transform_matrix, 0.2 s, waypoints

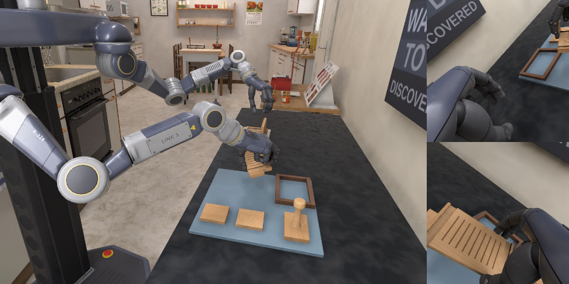R 576 210 115, 4 33 -94, 83 52 22, 62, tips 15 9 124, 24 85 125, 7 85 125, -10 41 57, -21 40 52. L 495 508 189, 20 -23 -95, -89 38 -28, 37, tips 15 -21 124, 24 -72 126, 6 -73 125, -10 -40 66, -21 -39 59. Camera 751 -496 477, -38 84 -39, 91 42 2
right matrix: -0.557 0.829 0.042 0.576 0.792 0.516 0.326 0.210 0.249 0.215 -0.944 0.115; gripper: 0.062; thumb: 0.015 0.009 0.124; index: 0.024 0.085 0.125; middle: 0.007 0.085 0.125; ring: -0.010 0.041 0.057; little: -0.021 0.040 0.052
left matrix: -0.421 -0.885 0.199 0.495 -0.898 0.375 -0.229 0.508 0.128 -0.275 -0.953 0.189; gripper: 0.037; thumb: 0.015 -0.021 0.124; index: 0.024 -0.072 0.126; middle: 0.006 -0.073 0.125; ring: -0.010 -0.040 0.066; little: -0.021 -0.039 0.059

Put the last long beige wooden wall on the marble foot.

right matrix: -0.658 0.753 0.028 0.576 0.692 0.589 0.418 0.209 0.298 0.294 -0.908 0.130; gripper: 0.047; thumb: 0.018 0.046 0.116; index: 0.023 0.066 0.123; middle: 0.006 0.066 0.121; ring: -0.011 0.042 0.056
left matrix: -0.549 -0.807 0.217 0.500 -0.823 0.479 -0.304 0.465 0.142 -0.345 -0.928 0.207; thumb: 0.016 -0.021 0.124; index: 0.024 -0.073 0.126; middle: 0.006 -0.072 0.125; ring: -0.010 -0.041 0.066
